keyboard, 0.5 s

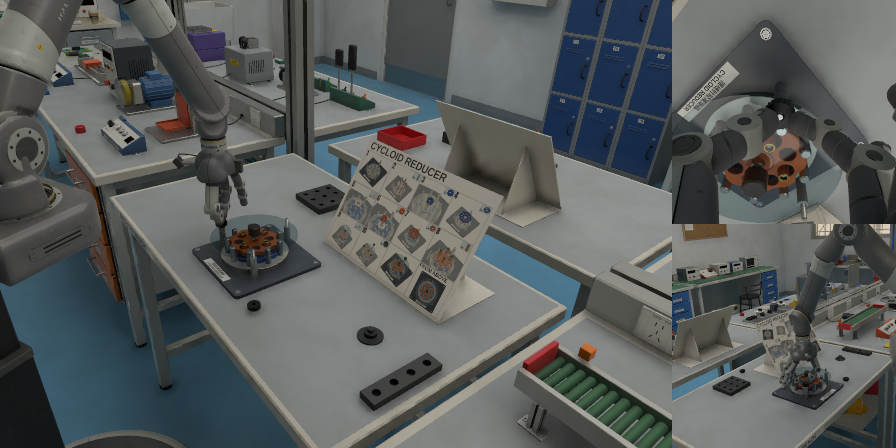R -277 618 1153, 0 100 0, 13 0 99, 7, tips 0 -17 172, 30 95 176, 0 14 174, -30 95 176. Base. Camera 722, 1 48 87, 100 -2 0

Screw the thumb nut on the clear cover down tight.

> z29 thumb 0 -32 12 index 0 29 -18 middle 0 46 21 ring 0 24 -15
